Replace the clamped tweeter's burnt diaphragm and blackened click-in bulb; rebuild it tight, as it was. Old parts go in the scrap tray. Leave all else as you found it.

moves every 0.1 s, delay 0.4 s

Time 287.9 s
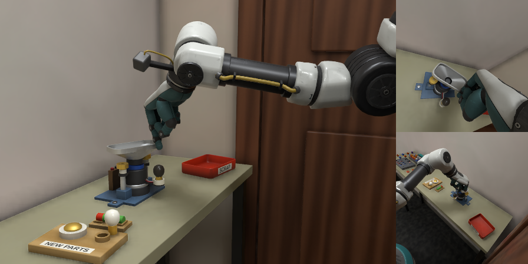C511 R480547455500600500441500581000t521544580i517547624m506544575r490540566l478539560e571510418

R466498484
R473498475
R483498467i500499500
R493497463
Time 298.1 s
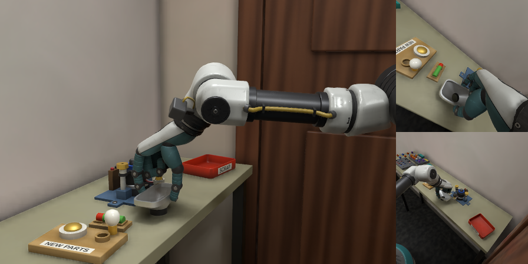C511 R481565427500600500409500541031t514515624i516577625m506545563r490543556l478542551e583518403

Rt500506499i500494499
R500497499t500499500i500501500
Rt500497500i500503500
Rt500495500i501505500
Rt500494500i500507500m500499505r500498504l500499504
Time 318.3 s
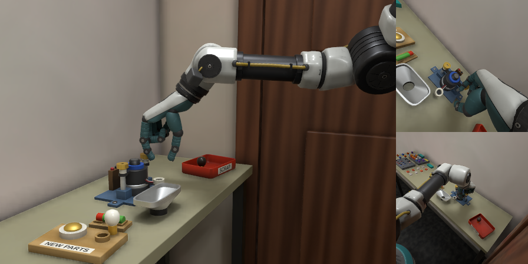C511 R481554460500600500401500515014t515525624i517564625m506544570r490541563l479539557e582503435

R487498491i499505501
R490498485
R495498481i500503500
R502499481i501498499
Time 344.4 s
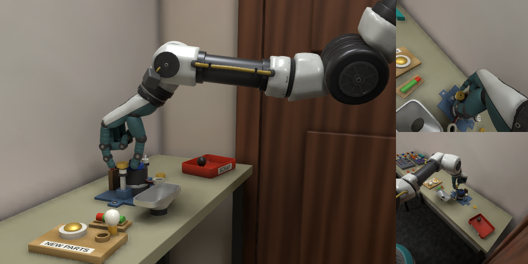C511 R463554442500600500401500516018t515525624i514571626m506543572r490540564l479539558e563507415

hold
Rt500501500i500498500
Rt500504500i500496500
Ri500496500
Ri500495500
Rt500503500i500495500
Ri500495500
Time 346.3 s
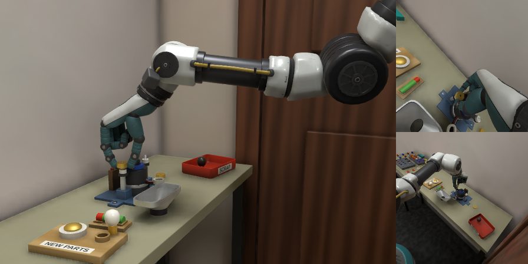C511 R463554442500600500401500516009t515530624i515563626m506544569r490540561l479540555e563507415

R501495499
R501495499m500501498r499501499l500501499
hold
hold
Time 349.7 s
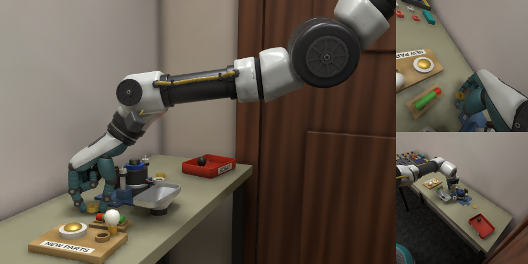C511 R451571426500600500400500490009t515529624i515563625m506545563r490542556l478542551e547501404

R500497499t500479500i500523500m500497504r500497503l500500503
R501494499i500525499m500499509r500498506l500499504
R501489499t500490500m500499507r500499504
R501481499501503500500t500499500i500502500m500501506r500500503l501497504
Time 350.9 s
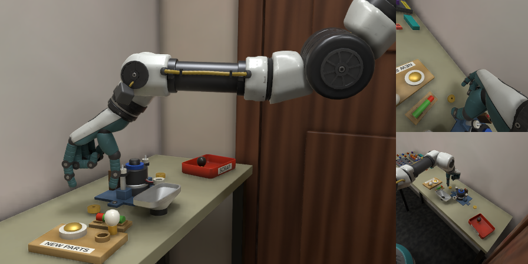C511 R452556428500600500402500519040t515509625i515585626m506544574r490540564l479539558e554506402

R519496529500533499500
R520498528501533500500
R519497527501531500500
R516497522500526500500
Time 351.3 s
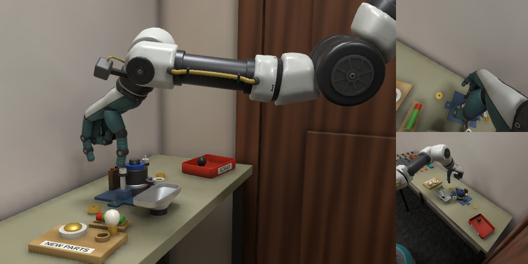C511 R458549437500600500421500562040t515510625i515584626m506544574r490540566l478539560e555507403

R511497516500518500500
R506498507500509500500
hold
hold
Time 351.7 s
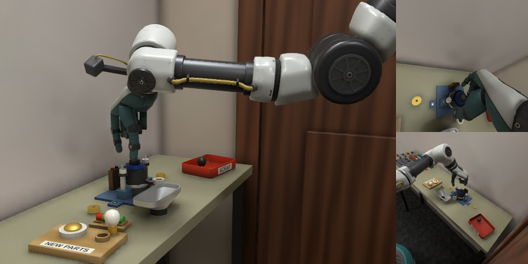C511 R466549449500600500456500590040t515510625i515584626m506544574r490540566l479539560e554506405

hold
hold
hold
hold
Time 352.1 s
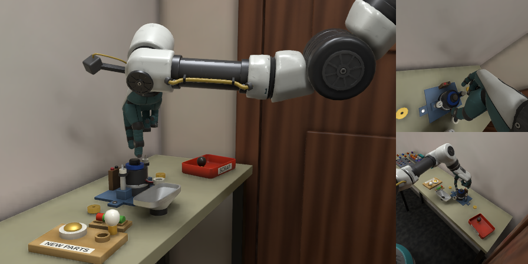C511 R467549452500600500467500594040t515510625i515584626m506544574r490540566l479539560e554505406

R500498498
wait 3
Rt500499500i500501500m500500501
Rt500495501i502506501m499501512
Rt500487500i505514500m498513534
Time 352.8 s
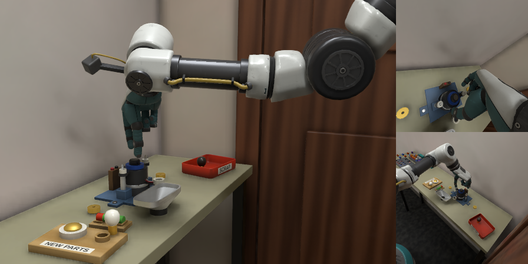C511 R467549452500600500467500594040t515510625i515584626m506544574r490540566l479539560e553505406

Rt500482499i506518499m499544547
Rt500483498i506513499m501558538
Ri504508498m502548518
Rm502527502
hold
Rm500504499
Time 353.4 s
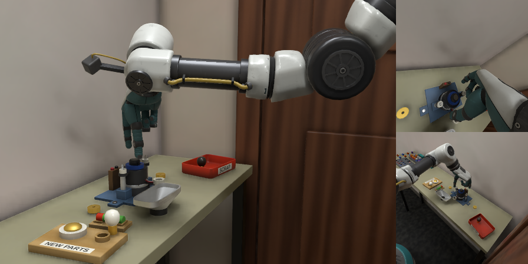C511 R467549452500600500467500594075t515495625i520601626m504567617r490540566l479539560e553505406

hold
hold
hold
R501501499t500511501i500492501m500494500
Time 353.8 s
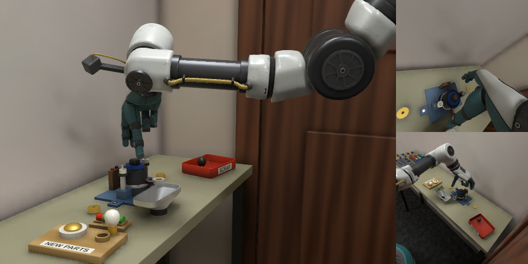C511 R467549452500600500467500594096t515488623i523606624m507606625r490540566l479539560e553505406

R501503499t500517501i500484501m500488500
R501505499500501501500i500485501m500488500
R501506499t500513500i500487500m500488500
R501506498500500500500t500507500i500494500m500488500
R501506498i500495500m500495500
R501505499m500495500
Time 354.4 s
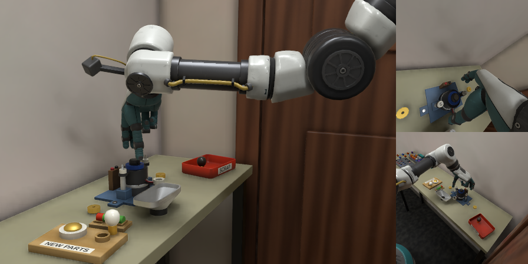C511 R467550452500600500467500594081t515500624i523594625m506598625r490540566l479539560e553505405

R501506499t500504500i500498500m500499500
R501505499t500501500m500497500
R501505499
R501506500t500498500m500499500
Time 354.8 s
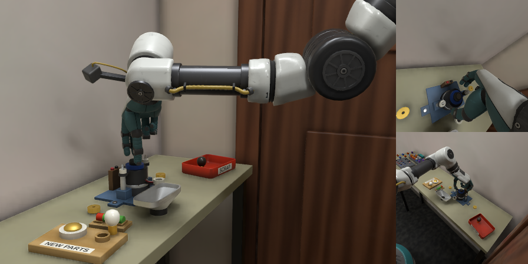C511 R467554452499600499468500595062t515509624i523585625m506587625r490540566l479539560e553505405

R501506499
R501505499
R501505499
R501505499
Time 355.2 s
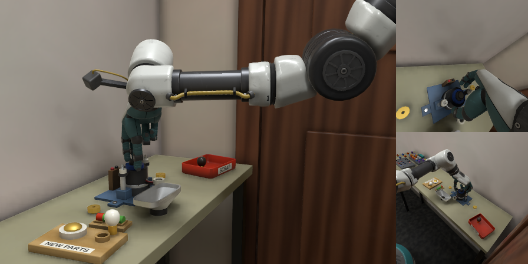C511 R467557452500600499468500595058t515511624i523584625m506584625r490540566l479539560e553505405

R501505499
hold
hold
hold
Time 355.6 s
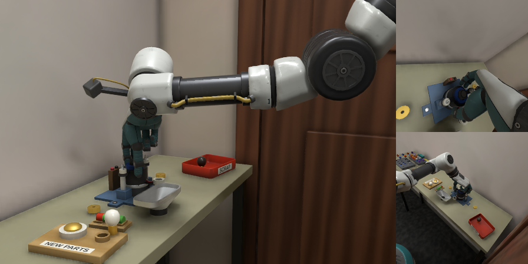C511 R467560452499600500468500595060t515509624i523584625m506584625r490540566l479539560e553505404

Rt500506500i500495500m500495500
hold
Ri500495500m500495500
Rt500504500i500495500m500495500
Rt500499500i501500500m500495500
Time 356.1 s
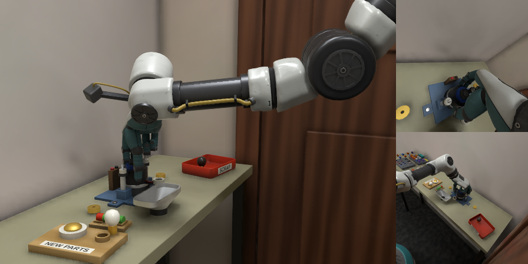C511 R467561452499600500468500595059t515509624i523584625m506584625r490540566l479539560e553505404

Rt500504500i500499500m500498500
Rt500515498i500494499m500495498r500501498l500501498
Rt501526495i499488498m500490497r500500497l501500497
Rt502528494i499487498m500488496l501501497
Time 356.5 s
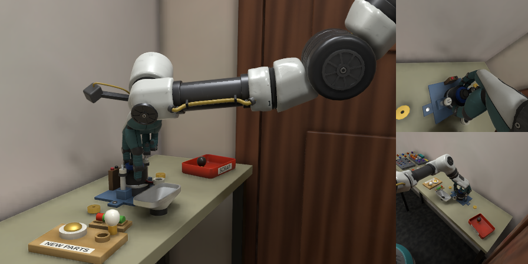C511 R467561452499600500468500595049t515514624i523578625m506578625r490540566l479539560e553505404

Rt502528494i498486498m500486497r500500497l501501497
Rt502527494i498485498r500500497
Rl500500498
Rm499486496r500500497l500500498
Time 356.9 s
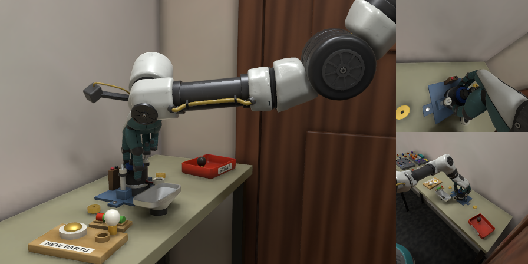C511 R467561452499600500468500595046t515516624i524578625m506578625r490540563l479539558e553505404

hold
Rr500501497l500501498
R501497499501501499500
R501494499
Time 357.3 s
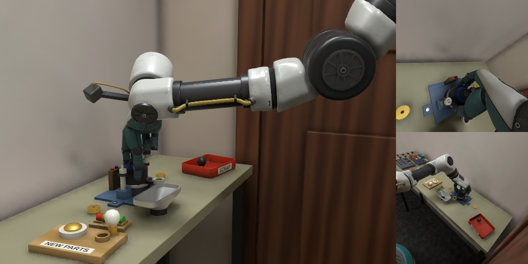C511 R467561452499600500468500595046t515516624i524577625m506578625r490540559l479540554e553505404

R501491499500500500500r500501499l500501498
R501488499
R501487499
R501486499r499501499
R501485499
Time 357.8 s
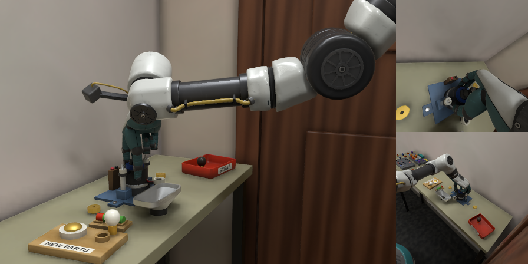C511 R467560452500600500468500595046t515516624i524577625m505577625r490541557l478541552e553505404

R501484499
R502481500
R505476502500497500500
R509472504500494500500
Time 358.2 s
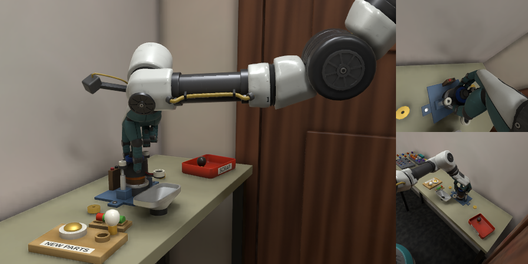C511 R467556452500600500468500595046t515516624i524577625m505577625r490542556l478542551e553505405

R516475508500491500500
R523481512500488500500
R531489516500485500500
R536494519500483500500
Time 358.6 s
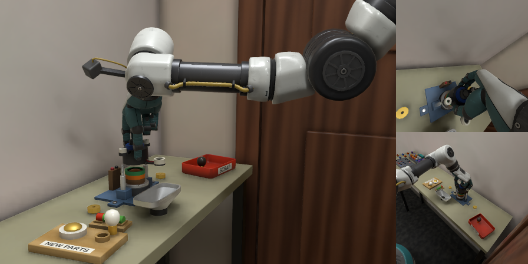C511 R468548452500600500465500594046t515516624i524577625m505577625r490542556l478542551e556506407

R535500519500483500500
R531505517500484500500
R525513512500485500500
R518521508500486500500
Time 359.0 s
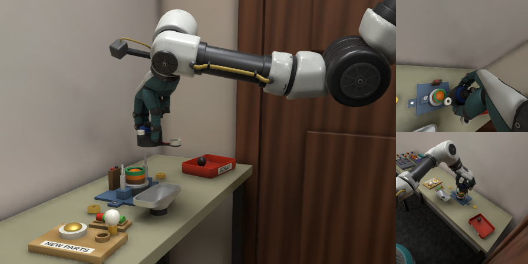C511 R478542458500600500449500586046t515516624i524577625m505577625r490542556l478542551e572509420

R511530504500486500500
R505535502500485500500
R502533500500486500500
R501527500500489500500
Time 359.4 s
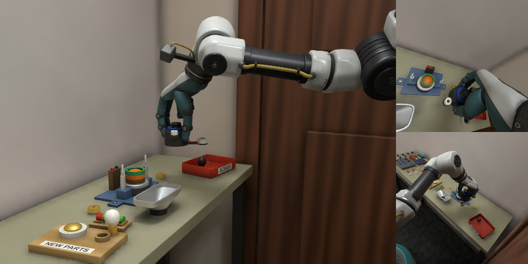C511 R490546465500600500431500572046t515516624i524577625m505577625r490542556l478542551e588506433

R500518499500492500500
R500510499
R500503499500498500500
hold
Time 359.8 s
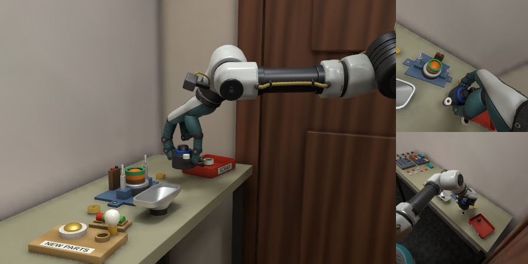C511 R492560466500600500418500557046t515516624i524577625m505577625r490542556l478542551e591507432

R500498499
hold
hold
R500500499
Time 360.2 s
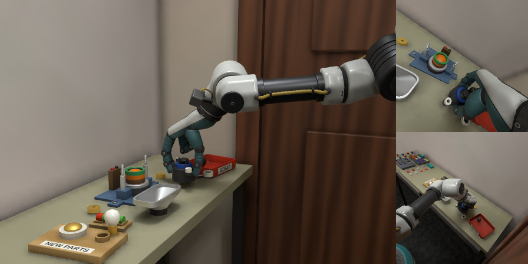C511 R492565466500600500414501552046t515516624i524577625m505577625r490542556l478542551e590507432

R500503499
R500505499
R500506499
R500505499
R500503499
hold
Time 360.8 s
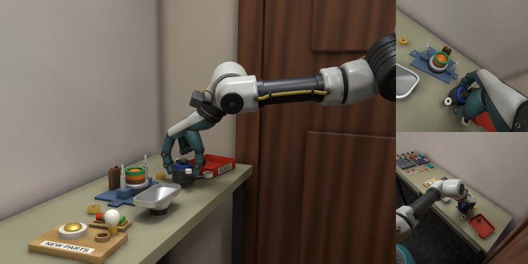C511 R492566466500600500414501552046t515516624i524577625m505577625r490542556l478542551e590508431

R500499499
R501499499
hold
hold
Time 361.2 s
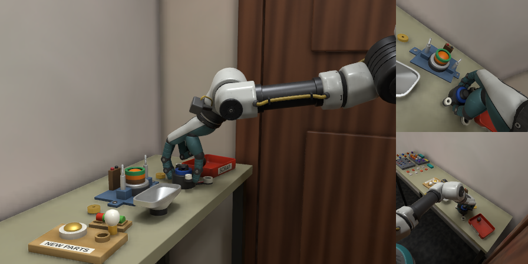C511 R492568466500600500414500552046t515516624i524577625m505577625r490542556l478542551e589508430

Rt500514498i499493499m501493499
R500498499t499500500i500499500m500499500
Rt500498500i500502500m500502500
Rt500496500i500504500m499504500
Rt501494500i500507500m500507500r500499502l500499501
R500497499r501497503l501497503
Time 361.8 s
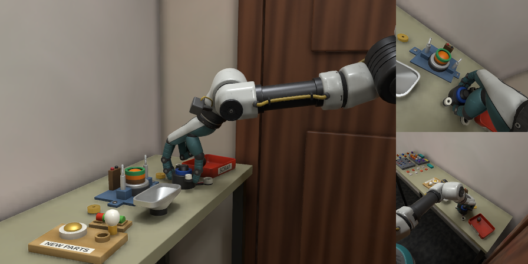C511 R492568466500600500414500552047t515516624i524577625m506578625r490542556l478542551e589508430

R500494499t500498500i500502500m501502500r500499506l500499504
R501490499r500499504l500499503
R501483499r500500503l500501504
R500474500501499500500r500500502l501499504
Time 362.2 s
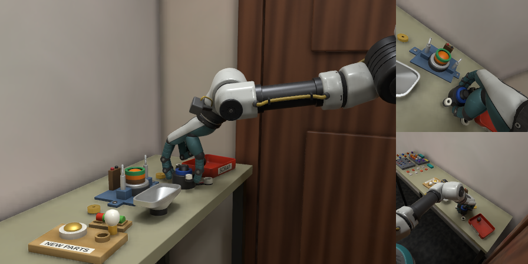C511 R492568466500600500414501552057t515511625i524583625m505583625r490542557l478541551e589508430

R499464499500491500500r500500502l501499504
R497459497500481500500r500500502
R489461493500474500500r500500502
R480468488500472500500r500500502
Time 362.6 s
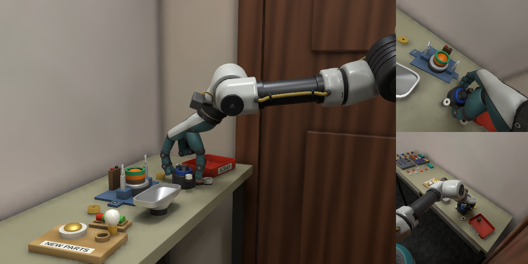C511 R492563466500600500414500551059t515510624i524584625m506584625r490540562l478540556e591506433

R470479482500470500500r500500502
R464490479500469500500
R461500477500469500500
R463506478500470500500
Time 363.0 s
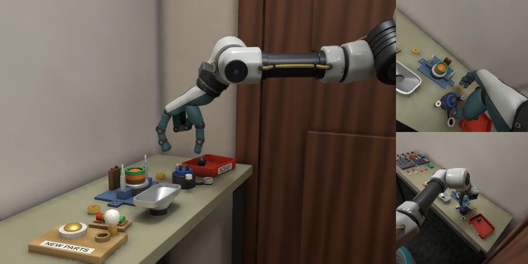C511 R489549465500600500403500526059t515510624i524583625m506584625r490540564l479539559e591498443

R471516482500473500500
R481524488500478500500
R491523493500487501500
R498515496501495501500
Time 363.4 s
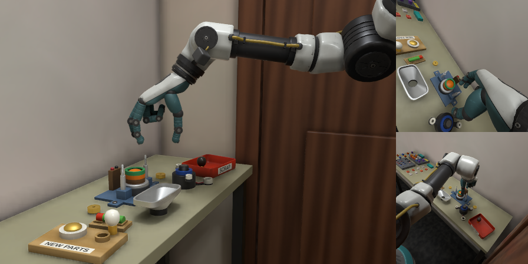C511 R475546456500600500401500483059t515510624i524583625m506584625r490540566l479539559e571499435

R502507499
hold
hold
hold
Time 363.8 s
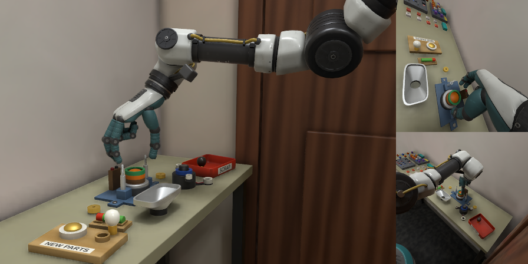C511 R467555452500600499409500458059t515510624i524583625m506584625r490540566l479539559e559497429

hold
R501502499t500505500i500495500m500495500
R501506499
R501512499t500501500i500500499m500499500
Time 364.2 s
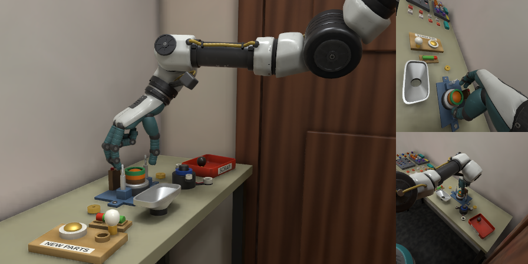C511 R467557452500600500409500458059t515510624i524583625m506584625r490540566l479539559e559497429

R501515499t500507499i500497499m500497499r500500499
R501514499t500500499i500499500m500499500r500501500
R501508499t500509499i500494500m500494499r500500499l500500499
R501502499t500499500i500500501m500500501r500500501l500500501
Rm500501500
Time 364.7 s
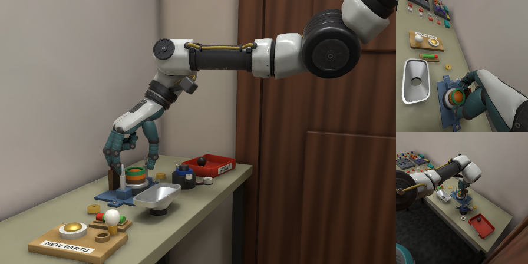C511 R467561452500600500409500458052t515513625i524580625m506580625r490540566l479539559e557497427

Rl500500501
Ri500501500
hold
Rt500505501i500494500m500495500
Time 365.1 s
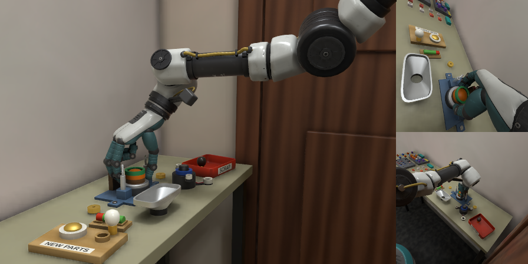C511 R467564452500600500409500458046t515517624i524578626m506578625r490540566l479539560e556496426

Ri500495500
Rt500505500i500494500m500495500
Rt500505500i500494500m500501500
Rt500505500i500494500
Rt500501500i500498500m500499500
Rt500505499i499497499m500496499r500500499l500500499
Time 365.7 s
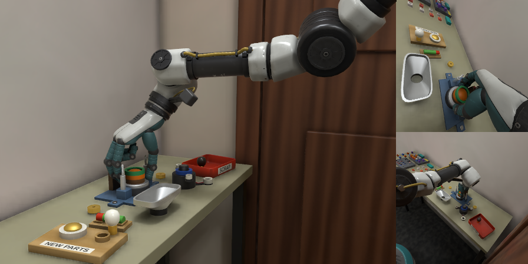C511 R467564452500600500409500458041t515519625i524574626m506576626r490540566l478539560e556496426

Rt501510498i499494499m500494499r500500497l501500497
Rt501513497i499492498m500493498
Rr500500497l501501497
Rt501513497i499491498m500492498r500500497l501501497
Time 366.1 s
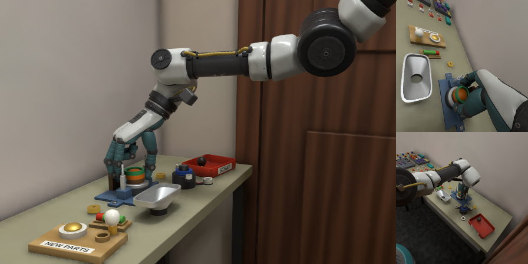C511 R467564452500600500409500458039t515520625i524573626m506576626r490540566l478539560e556496426

Rr500500497
Rr500500497l500500498
Rr500500497l500500498
hold
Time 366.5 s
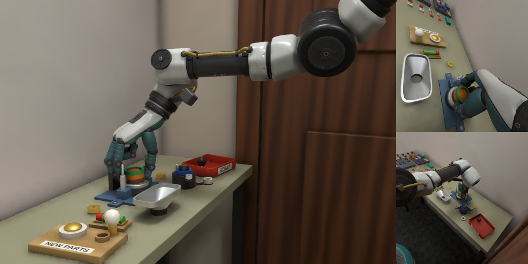C511 R467564452500600500409500458037t515521624i524572626m506575625r490540563l479539557e556496427

Rm500496499r500501497l500501498
R501496499
R501492499
R501487499r499501499l500501499
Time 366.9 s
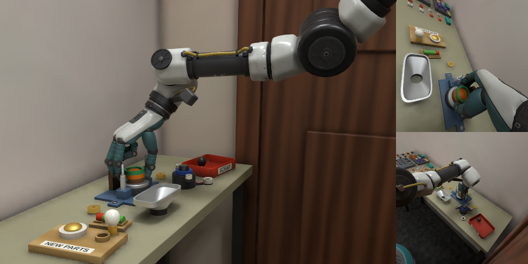C511 R467564452500600500409500458036t515522624i524572626m506572625r490540559l479540553e556496427

R501482499
R501475499
R502470500r500501499
R504470502500504500500
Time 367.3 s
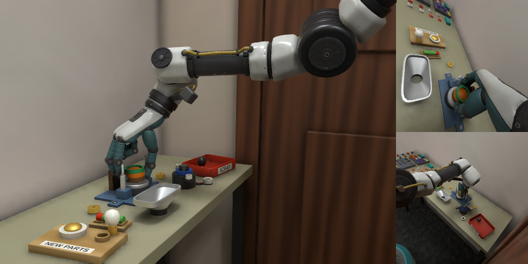C511 R467562452500600500409500458035t515522624i524572626m506572625r490541557l479541552e557497427

R506473504499509500500
R509479507500514500500
R511483509500517500500
R513487512500519500500
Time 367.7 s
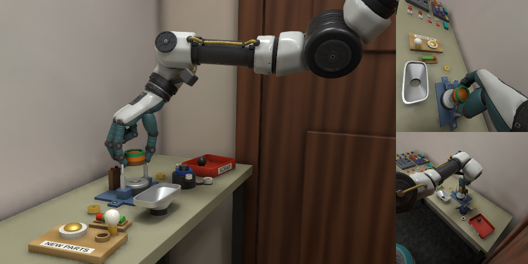C511 R468552453500600500408500460035t515522624i524572626m506572625r490542556l478542551e561497431

R515491513500519500500
R516495514500519500500
R516497515500519500500
R515498515500519500500
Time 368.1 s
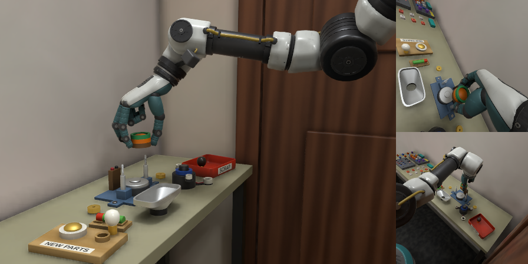C511 R472545457500600500402500482035t515522624i524572626m506572625r490542556l478542551e570498435

R515499514500518500500
R515499515500518500500
R516500515500519500500
R516501515500519500500
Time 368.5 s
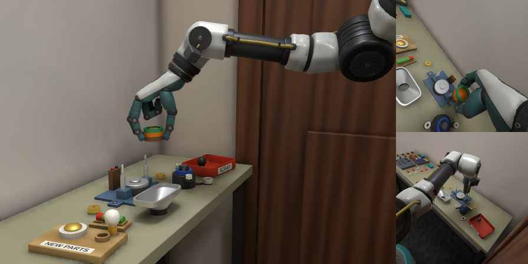C511 R478544463500600500400500509035t515522624i524572626m506572625r490542556l478542551e579499439

R516501514500519500500
R515501515500519500500
R515502515500519500500
R515503515500519500500t502513497i499491498r500501499
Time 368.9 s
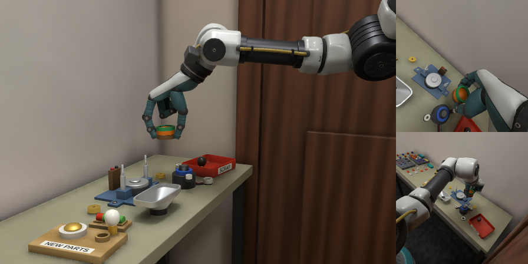C511 R484545470500600500406500535035t515522624i524572626m506572625r490542556l478542551e585498441

R515503514501519500500
R516503514501519499500
R515503514500519499500
R515503515500519500500
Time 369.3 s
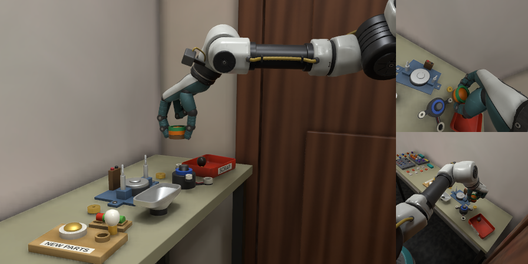C511 R490546477500600499420500559035t515522624i524572626m506572625r490542556l478542551e589498443

R515504515500518500500
R515504515500519500500
R515503514500519500500
R515503514501519500500
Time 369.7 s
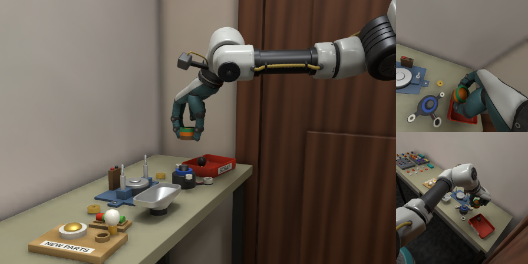C511 R496548483500600500439500579035t515522624i524572626m506572625r490543556l478542551e591498443

R515505514501518499500
R514507513500519499500
R513509512500519500500
R511512511500519500500
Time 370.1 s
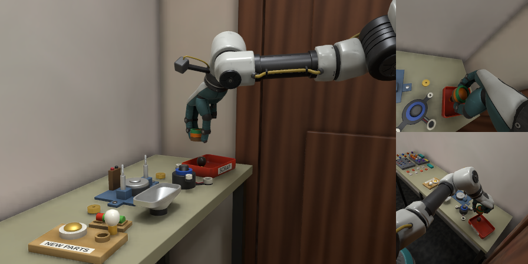C511 R503550490500600500462500593035t515522624i524572626m506572625r490543556l478542551e590498442

R509514508500517500500
R505512504500513500500
R502509501501509500500
hold
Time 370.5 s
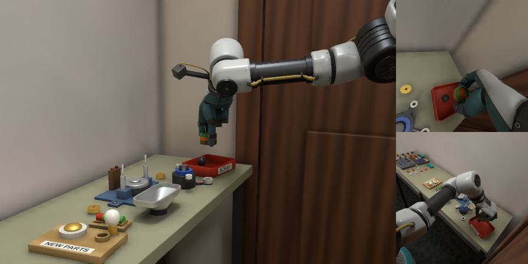C511 R508555495500600500489500599035t515522624i524572626m506572625r490543556l478542551e587500440

hold
R501498499
hold
hold
